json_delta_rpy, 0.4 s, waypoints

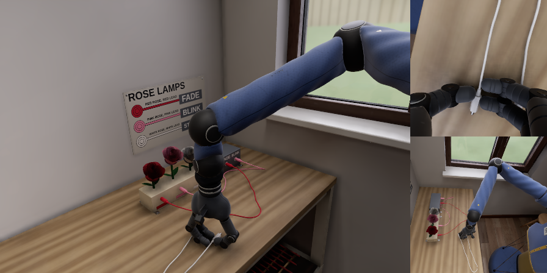R 686 -24 2, 2 0 -100, 81 59 2, 6, tips 0 -16 158, 15 13 160, -15 12 160. Base. Camera 126 243 583, 84 -39 -37, -44 -89 -6

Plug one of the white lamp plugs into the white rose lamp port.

{"arm": {"position": {"x": -0.1, "y": 0.0, "z": -2.9}, "thumb": {"thumb_x": 0.0, "thumb_y": -2.7, "thumb_z": 0.4}, "index": {"index_x": 0.0, "index_y": -7.0, "index_z": -0.3}, "middle": {"middle_x": 0.0, "middle_y": 1.7, "middle_z": -0.6}}}
